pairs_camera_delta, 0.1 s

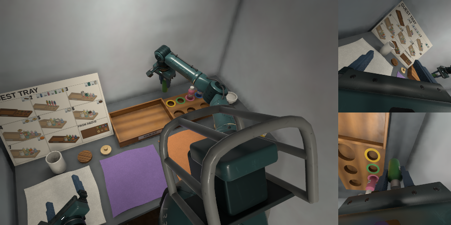R -21 -154 1199, 4 54 84, -77 -52 37, 33. L -344 258 731, -53 -49 69, 68 -73 1, 110. Base. Camera 903, 8 -66 -74

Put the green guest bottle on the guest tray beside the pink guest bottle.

R: position x=+6 y=-3 z=-7 rotation rx=-0.6 ry=+7.0 rz=+7.1 grip=-4 | L: position x=+0 y=+0 z=+0 | base forward=+0 left=+0 turn_left=+0.0
